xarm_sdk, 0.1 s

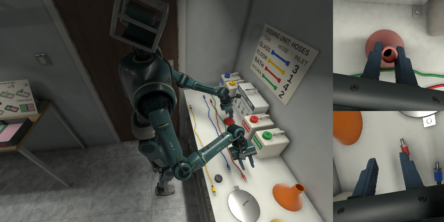R 457 -404 110, 29 -44 -85, -93 6 -35, 34. L 563 -21 72, 41 -12 -91, -27 -96 0, 20. Base. Camera 51 -711 875, 6 72 -69, 98 -16 -7
right.set_servo_cartesian([456.7, -403.6, 109.9, -157.5, -23.2, -103.2])
right.set_gripper_position(266)
left.set_servo_cartesian([562.8, -21.0, 71.7, 179.9, -25.0, -15.7])
left.set_gripper_position(154)
base.move(0.0, 0.0, 0.0)

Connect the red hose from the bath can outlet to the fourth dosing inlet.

right.set_servo_cartesian([456.8, -403.8, 109.6, -157.5, -23.3, -103.2])
right.set_gripper_position(235)
left.set_servo_cartesian([562.1, -21.8, 71.7, 179.9, -25.0, -15.7])
left.set_gripper_position(293)
base.move(-0.1, 0.0, 0.0)
